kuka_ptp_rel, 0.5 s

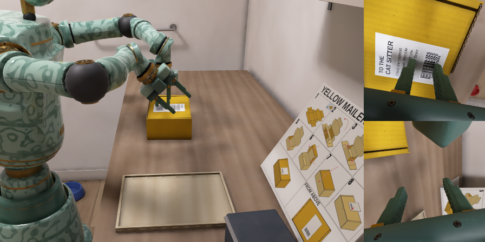R joints 108 43 -95 123 76 -94 20, 569 -147 162, 71 4 -70, 70 6 71, 60. L joints 110 12 -99 85 129 -101 9, 522 18 99, 0 1 -100, -100 7 0, 30. Torso joints 243. Base. Camera 473 -1164 542, 9 91 -40, 100 -10 1

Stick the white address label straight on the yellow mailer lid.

R: PTP_REL {A1 -0.06, A2 -0.05, A3 -0.01, A4 -0.11, A5 -0.05, A6 0.06, A7 -0.06}
L: PTP_REL {A1 6.71, A2 7.37, A3 1.71, A4 1.10, A5 9.03, A6 -7.38, A7 -2.74}
L: GRIP(65.7)
